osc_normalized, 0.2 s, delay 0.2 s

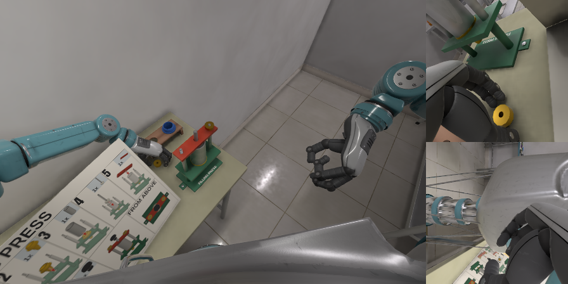R 255 -250 253, 19 63 -75, -94 34 5, 13, tips 17 27 106, 17 67 108, 6 43 74. L 469 133 16, -1 0 -100, 8 100 0, 44, tips 15 -17 125, 24 -76 125, 7 -76 126. Base. Camera 111 -13 623, 56 -10 -82, -18 -98 0

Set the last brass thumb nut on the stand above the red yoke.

[0.000, 0.000, 0.000, 0.000, 0.000, 0.000, 0.72, 0.000, 0.000, 0.000, 0.000, 0.000, 0.000, 0.000, 0.000, 0.000, 0.000, 0.000, 0.000, 0.000, 0.000, 0.000, 0.49, 0.001, -0.027, 0.000, 0.000, 0.025, 0.000, 0.000, 0.030, 0.000, 0.000, 0.000, 0.000]
